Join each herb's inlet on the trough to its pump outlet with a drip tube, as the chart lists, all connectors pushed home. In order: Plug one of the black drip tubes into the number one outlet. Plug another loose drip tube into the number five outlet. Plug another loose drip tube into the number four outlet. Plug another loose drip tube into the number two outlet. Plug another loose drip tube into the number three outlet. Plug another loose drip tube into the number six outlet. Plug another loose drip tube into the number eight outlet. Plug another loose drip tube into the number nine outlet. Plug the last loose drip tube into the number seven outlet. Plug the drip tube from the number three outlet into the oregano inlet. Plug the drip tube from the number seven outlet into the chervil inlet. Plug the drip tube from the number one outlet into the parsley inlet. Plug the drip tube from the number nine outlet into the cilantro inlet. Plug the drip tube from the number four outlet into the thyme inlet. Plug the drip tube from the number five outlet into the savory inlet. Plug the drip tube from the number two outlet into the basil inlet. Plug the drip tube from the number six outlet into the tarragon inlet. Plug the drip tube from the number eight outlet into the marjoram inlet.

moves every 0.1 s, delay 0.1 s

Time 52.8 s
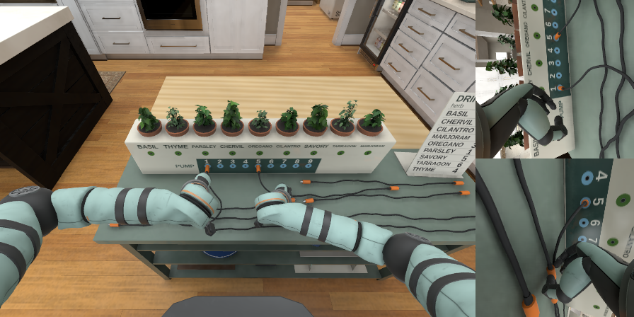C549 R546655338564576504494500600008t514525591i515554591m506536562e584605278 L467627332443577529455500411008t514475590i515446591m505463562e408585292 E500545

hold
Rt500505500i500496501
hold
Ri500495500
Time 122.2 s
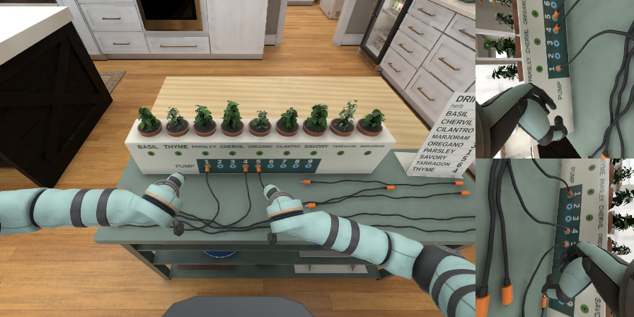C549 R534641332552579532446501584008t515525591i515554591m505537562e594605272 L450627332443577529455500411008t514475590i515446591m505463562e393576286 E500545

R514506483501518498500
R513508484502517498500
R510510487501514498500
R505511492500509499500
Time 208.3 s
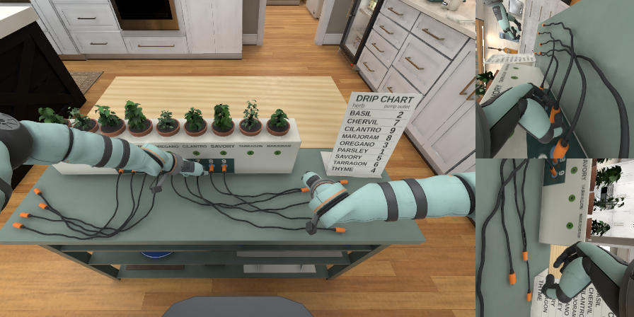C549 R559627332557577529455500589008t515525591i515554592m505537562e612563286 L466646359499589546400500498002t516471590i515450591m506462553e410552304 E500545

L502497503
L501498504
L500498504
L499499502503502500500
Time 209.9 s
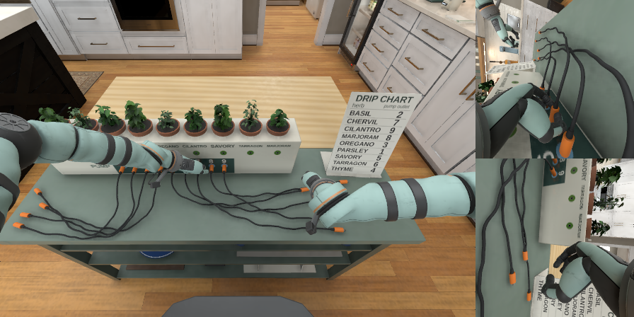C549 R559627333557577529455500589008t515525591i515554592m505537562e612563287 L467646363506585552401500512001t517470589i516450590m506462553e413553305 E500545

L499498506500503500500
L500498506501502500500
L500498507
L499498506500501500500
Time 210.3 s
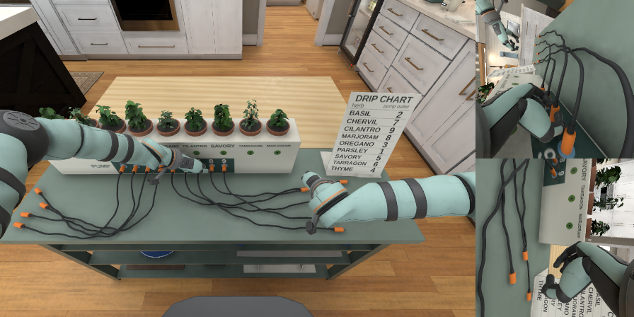C549 R559627333557577529455500589008t515525591i515554592m505537562e612563287 L467646364508585552401500516001t518470589i516450590m506462553e415553306 E500545

L499499504
hold
hold
L500498501t499493497i502508496
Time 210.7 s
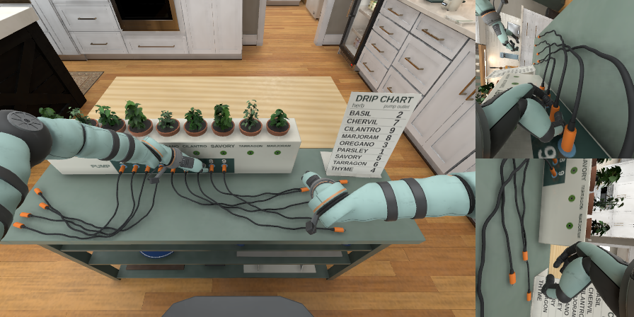C549 R559627333557577529455500589008t515525591i515554592m505537562e612563287 L467646365509585551401500517001t518470589i516450590m506462553e415553306 E500545

L500498500t500500499i500501500
L500498500t500501500i500499500
L500497498t500501500
L500491492t499502501i499498500
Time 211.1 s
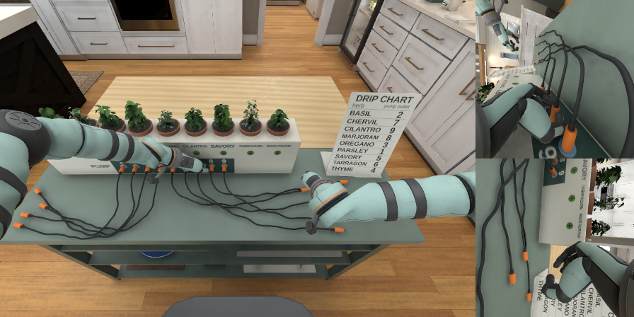C549 R559627333557577529455500589008t515525591i515554592m505537562e612563286 L467645364509585551401500517004t519472589i516449591m506462553e415553305 E500545

L500482485t500499500i500501500
L500472478t500501500i500499500
L500466473t499501500i500499500m500501504
L500464471t497502500i499498500m500500505
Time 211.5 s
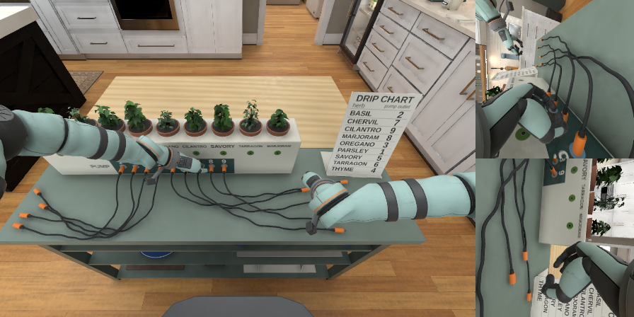C549 R559627332557577529455500589008t515525591i515554592m505537562e612563286 L467637357509585552401500517005t518472589i516448591m506462553e406543302 E500545

L500463471t497502501m500500505
L500463472m500500505
L500466473t499502501i500499501
L500478478m500501504
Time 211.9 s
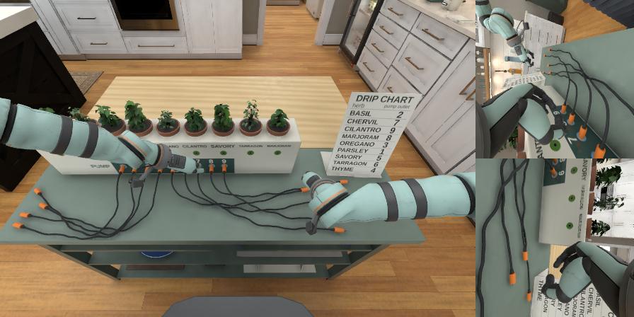C549 R559627332557577529455500589008t515525591i515554592m505537562e612563286 L467621345509585552401500517007t515474590i515446591m506462559e398530295 E500545

L500490486
L500496493
hold
hold
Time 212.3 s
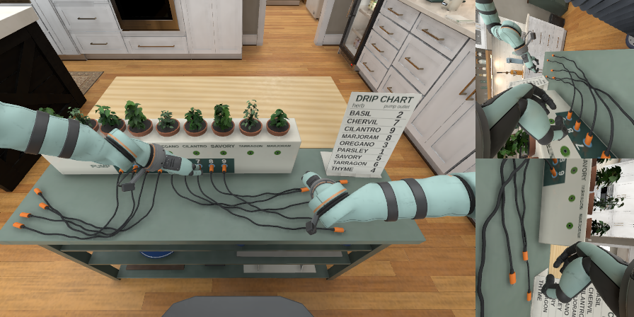C549 R559627333557577529455500589008t515525591i515554592m505537562e612563286 L466617340509585552401500517008t515476591i515446592m506463562e396528293 E500545

hold
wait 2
L501499499
L501499499
hold
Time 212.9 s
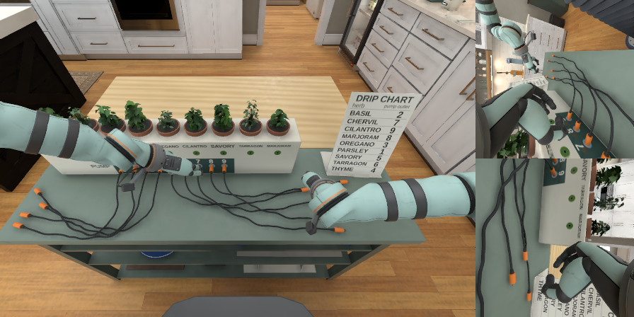C549 R559627333557577529455500589008t515525591i515554592m505537562e612563286 L467617340509585551401500517008t515476591i515446592m506463562e397528293 E500545

hold
B500503500
B500513500
B500526500
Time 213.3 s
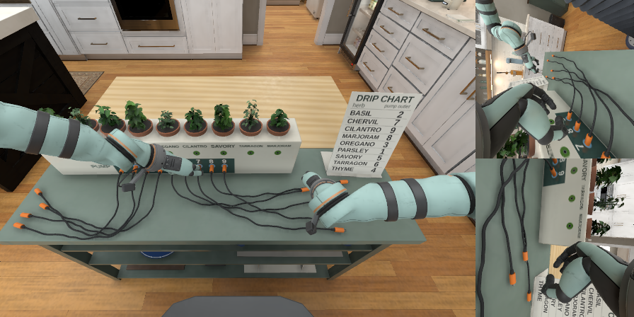C549 R558627333557577529455500589008t515525591i515554592m505537562e610563286 L466617340508585551401499517008t515476591i515446592m506463562e394528293 E500545

B500539501
B500549501
B500556501
B499560501
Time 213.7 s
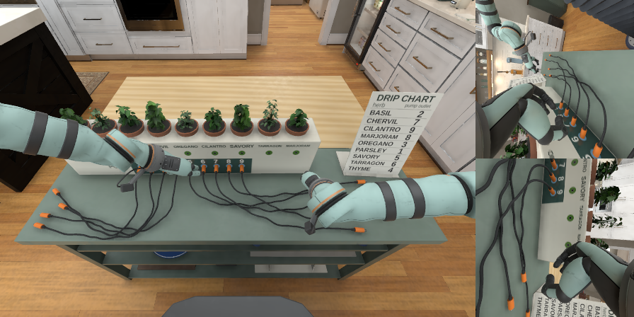C549 R559626333557577529455500589008t515525591i515554592m505537562e612563287 L466617340509585551401500517008t515476591i515446592m506463562e396528293 E500545

B499560501
B500556500
B500549500
B500539501
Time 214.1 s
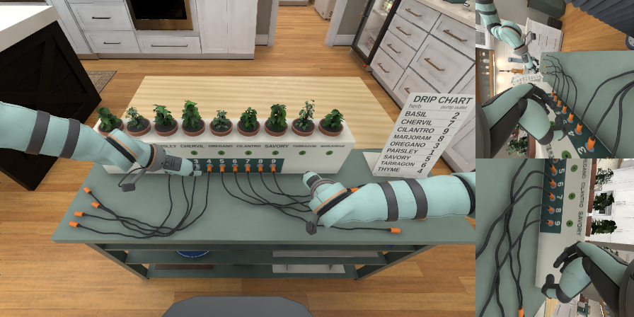C549 R560626333558576529455500589008t515525591i515554592m505537562e616563286 L467617340509585552401500517008t515476591i515446592m506463562e401528294 E500545

B500528501
B500514500
hold
hold
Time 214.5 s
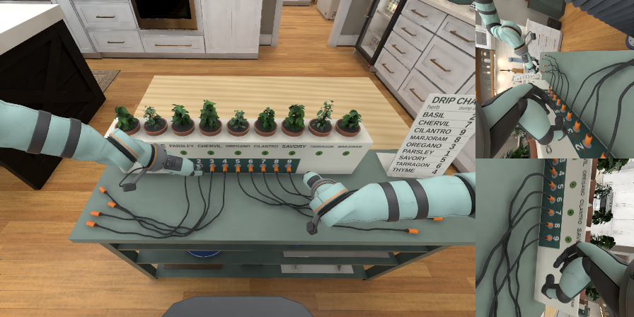C549 R561626332558576529455500589008t515525591i515554592m505537562e615563286 L468617340509585551401500517008t515476591i515446592m506463562e400528294 E500545

hold
hold
hold
hold
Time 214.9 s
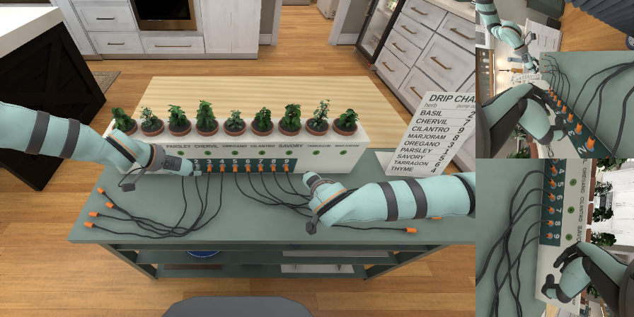C549 R559627333557577529455500589008t515525591i515554592m505537562e612563286 L467617340509585551401500517008t515476591i515446592m506463562e396528293 E500545

hold
hold
L493501497501496500500
L484504494501491501500
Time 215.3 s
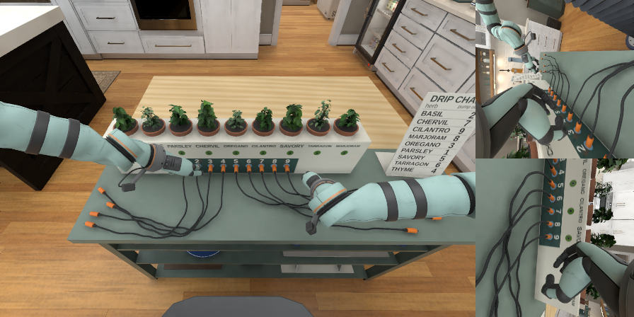C549 R559627332557577529455500589008t515525591i515554592m505537562e612563286 L465618340508585552401500515008t515476591i515446592m506463562e394530292 E500545

L475507492501487501500
L468510490502484501500
L466511490502483501500
L466510490502483501500
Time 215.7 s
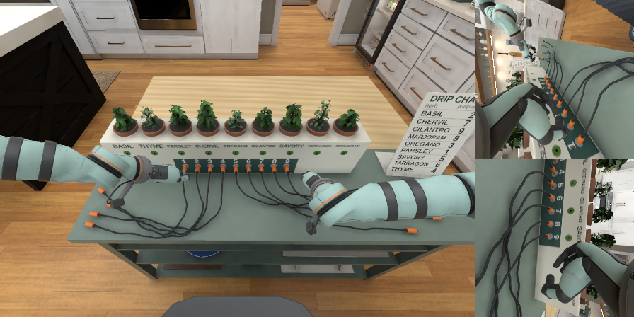C549 R559627333557577529455500589008t515525591i515554592m505537562e613563286 L453622336494584554400498492008t515476591i515446592m506463562e382540281 E500545

L467509490502483501500
L467510490502483501500
L467510491502483501500
L467510490502482501500
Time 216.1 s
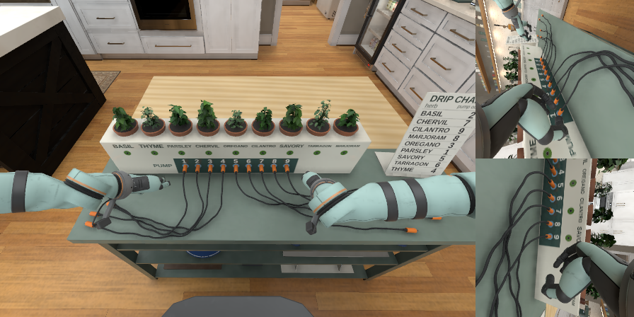C549 R559627333557577529455500589008t515525591i515554592m505537562e612563286 L437627333479583552406497466008t515476591i515446592m506463562e374548269 E500545

L467510490502482501500
L468510490502483502500
L468510490502483502500
L467510490502483501500
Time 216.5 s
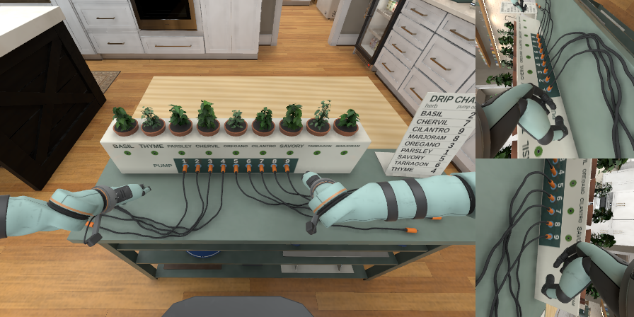C549 R559627333557577529455500589008t515525591i515554592m505537562e612563286 L422632328464581547418497442008t515476591i515446592m506463562e370552260 E500545

L467510491502483501500e496504488
L467510491502483502500e498504492
L467510490502482502500e498505492
L467510490502482502500e498505493
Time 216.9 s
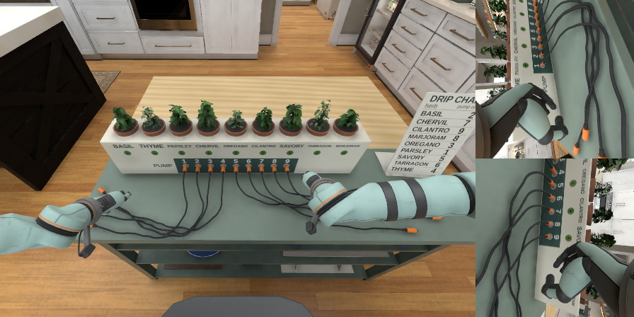C549 R559627333557577529455500589008t515525591i515554592m505537562e612563286 L407637325452579538436498423008t515476591i515446592m506463562e368553255 E500545

L467510489502483502500
L468510490502483501500
L469511490502482501500
L470513491501483502500
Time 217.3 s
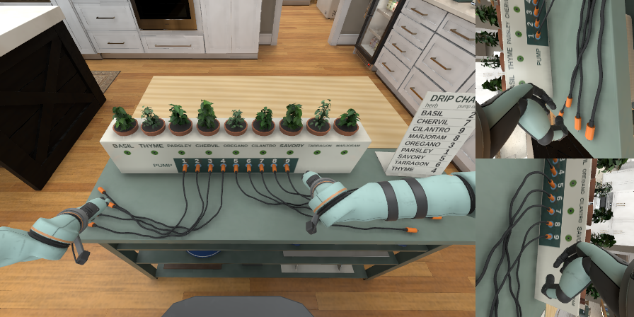C549 R559626333557577529455500589008t515525591i515554592m505537562e613563286 L393641321443578528456500410008t515476591i515446592m506463562e368554253 E500545

L479512493501488502500
L489510496501493501500
L496506498500496500500
hold
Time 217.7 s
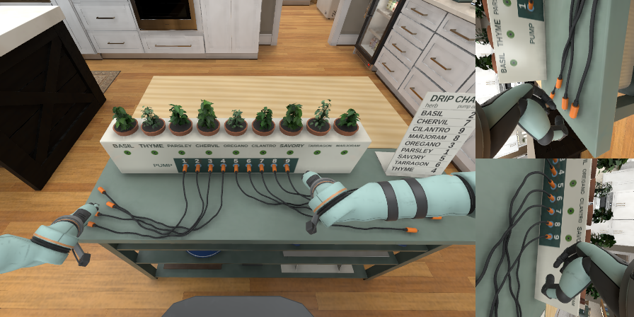C549 R559626333557577529455500589008t515525591i515554592m505537562e613563286 L385647318439577518471500404008t515476591i515446592m506463562e368559252 E500545

hold
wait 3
L501498500
hold
hold
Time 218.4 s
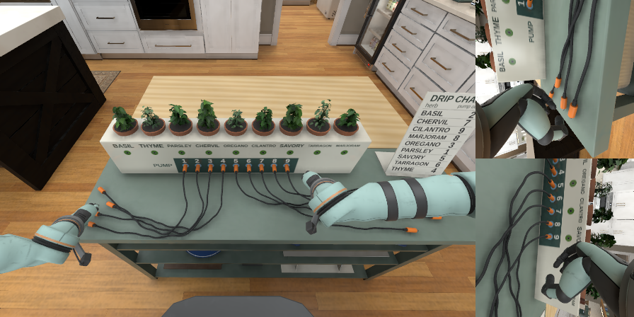C549 R559626333557577529455500589008t515525591i515554592m505537562e613563286 L385647318438577518471500404008t515476591i515446592m506463562e368559252 E500545

hold
L501502498
L502507497
L503510497501499500500
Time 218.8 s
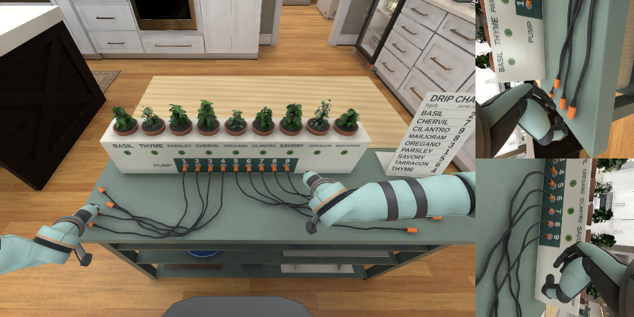C549 R559626333557577529455500589008t515525591i515554592m505537562e612563286 L385649318438577518471500404008t515476591i515446592m506463562e368560252 E500545

L502511498
L501509499
L501505499
L500502498
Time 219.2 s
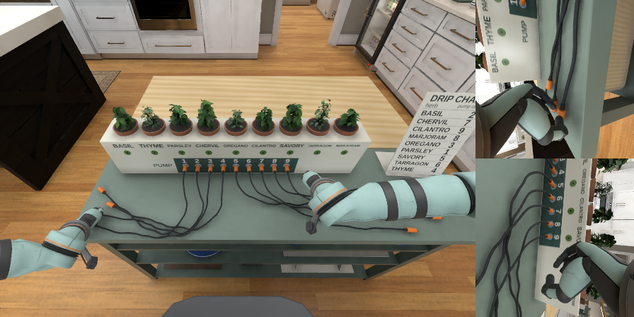C549 R559626333557577529455500589008t515525591i515554592m505537562e613563286 L386653318438577518472500404008t515476591i515446592m506463562e369564253 E500545

L500500496
L499498494500498500500e501498503
L498498492500497500500e500498501
L498498491500497501500
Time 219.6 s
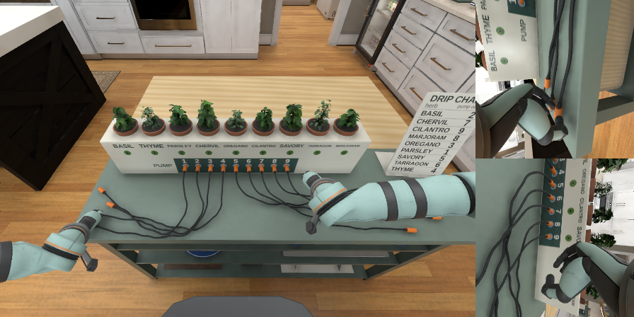C549 R559626333557577529455500589008t515525591i515554592m505537562e612563286 L385654316438577517474501403008t515476591i515446592m506463562e369564253 E500545

L498499491500496500500
L499498494
hold
hold
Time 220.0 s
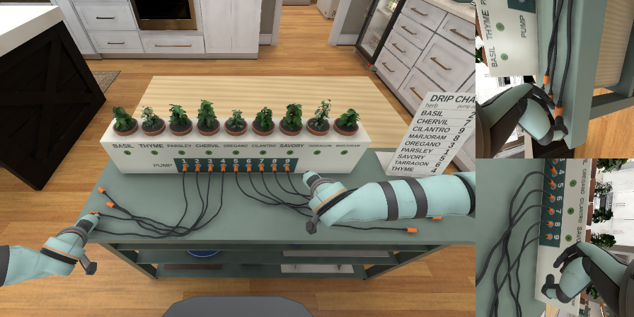C549 R559626333557577529455500589008t515525591i515554592m505537562e613563286 L385654313437577515478501402008t515476591i515446592m506463562e369564252 E500545

hold
L502501501500499500500
L503503502
L503503502500498501500
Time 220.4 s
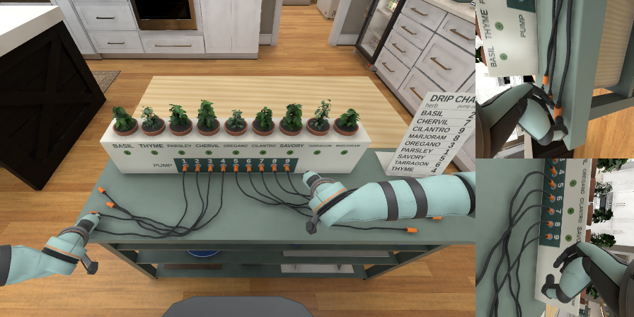C549 R559626333557577529455500589008t515525591i515554592m505537562e613563286 L385655314437577514479500402008t515476591i515446592m506463562e369565252 E500545

L502503500
hold
L500500499
Lt500497500i500503500
Lt500495500i500505500
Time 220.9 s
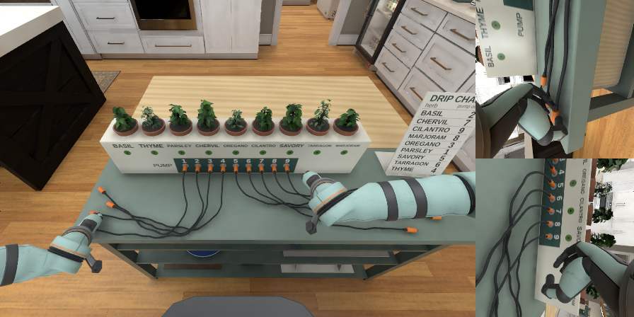C549 R559626333557577529455500589008t515525591i515554592m505537562e612563287 L385655314436576513480500402008t515476590i515446592m506463562e369567253 E500545

hold
Li501505500
Lt500500499i500503498
Lt501493496i502510495m500500498
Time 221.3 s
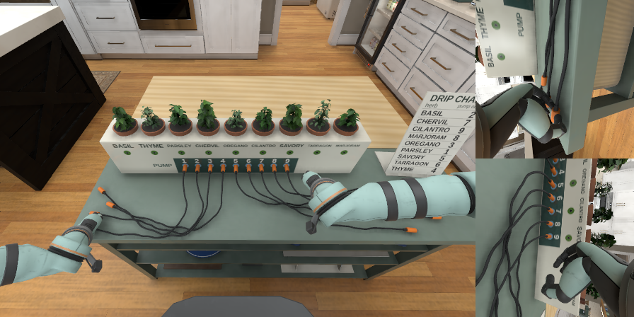C549 R559626333557577529455500589008t515525591i515554592m505537562e612563286 L385655314436576513480500402003t514472591i515449592m506463562e369567253 E500545

Lt502486491i503515490m500500497
Lt502484491i503515490
Lt502484491i503517490m500500497
Lm500500497
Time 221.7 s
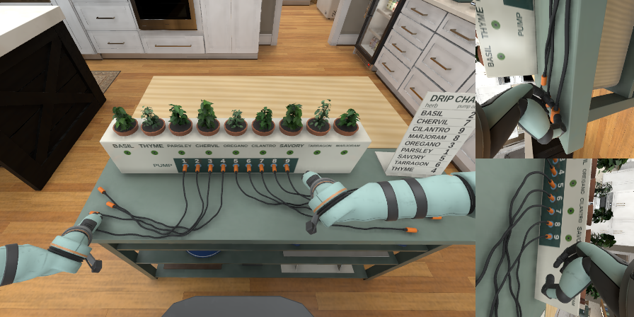C549 R559626333557577529455500589008t515525591i515554592m505537562e612563287 L385655314436576513480500402002t515471589i516450591m506463560e369567253 E500545

hold
Lm500500497
hold
R502499499 L501498499
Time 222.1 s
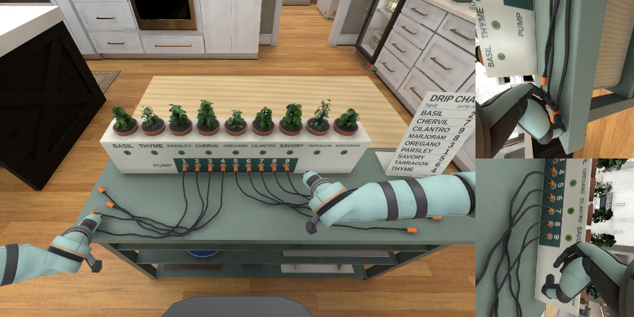C549 R559626333557577529455500589008t515525591i515554592m505537562e612563287 L385655314436576513480500402002t515471590i516450592m506463556e369567253 E500545

R512501496500502500500 L503489499500501499500m500500498
R524504493500505500500 L508479501499504499500t502485492i502515491m500500498
R537507489500507500500 L522475507499509499500t502490495i502511494m500500498
R547510486500509500500e521491476 L537477512499513499500t501494497i500507496m500499498
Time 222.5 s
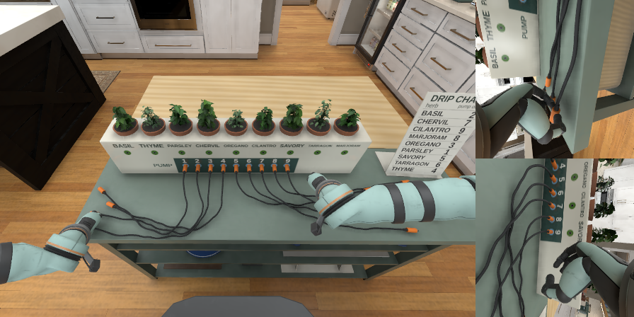C549 R567628331559577526459500591008t515525591i515554592m505537562e618561281 L388650315438577515476500403002t515471590i517450592m506463554e369562253 E500545

R551511486500509500500e519489475 L544483514498515499500i499507496
R551511487500509500500e517489475 L545488515498516498500t502494497
R550511486500510500500e516490475 L546490516498516498500t502493497
R549511486500510500500e514491476 L546490515498515498500t502491496i502509495
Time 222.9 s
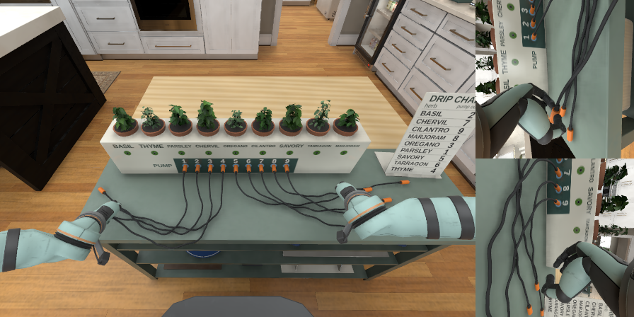C549 R586633326561577519471500596008t515525591i515554592m505537562e624558272 L405644321443579525457498410003t515472590i515451592m506462552e370563257 E500545

R549511486500509500500e512491477 L545490514498515498500t501493497i501507496
R550511486500509500500e509490481 L545490515498516498500
R550510486500510500500 L546490515498516498500t501492496i500508495
R550510486500510500500 L546489515498515498500e515501527
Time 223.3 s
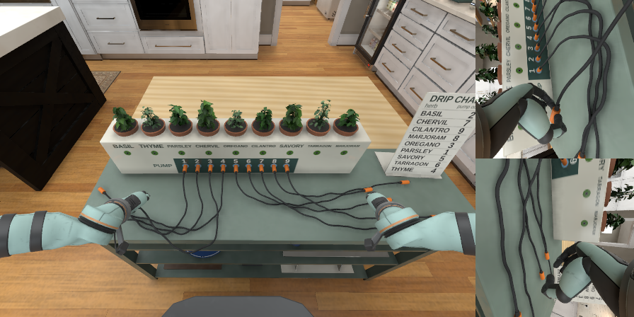C549 R611639319563577508487500599008t515525591i515554592m505537562e631552260 L428640329454581536435496424003t515472590i515451592m506462552e376566269 E500545

R549511486500510499500 L545489515498515498500t501493497i501507496e517498528
R546513486500509499500 L545490515498515498500t501491496i502509495e518498527
R533513490501507500500 L545490515498515498500t501489495i502510494
R519511494500504500500 L545490515498516497500t502487494i503512493
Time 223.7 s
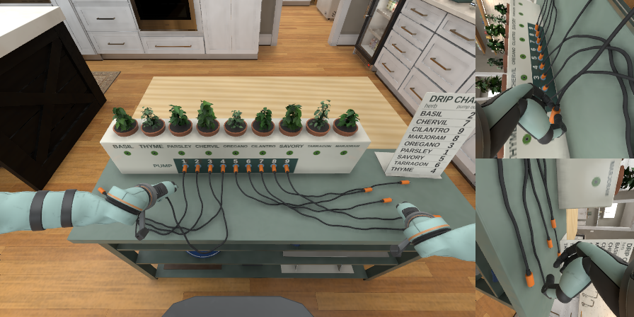C549 R631645313564577499501500600008t515525591i515554592m505537562e632552256 L448637336464583543419496441003t515472590i515451591m506462552e384566282 E500545

R507506497 L544490515498516497500t502486493i503513492
R501501499 L544489515498515498500t502484491i503515490
L544489515498515498500
L545489514498516498500t502483491i504517490e531485528
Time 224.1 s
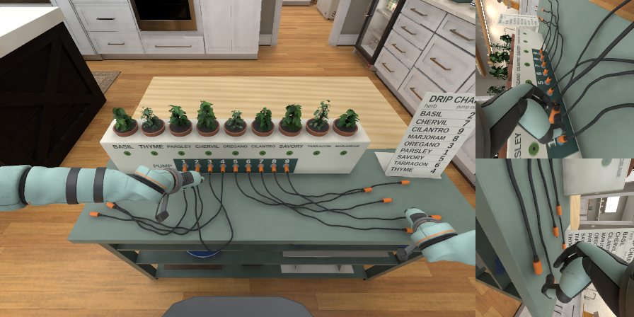C549 R634648312564577498503500600008t515525591i515554592m505537562e632553255 L469633344477585547408496462002t515471590i516451591m506462552e395563293 E500545

L545489514498516498500i503517489
L544490515497515498500
L544491518497515498500
L540493520498515497500
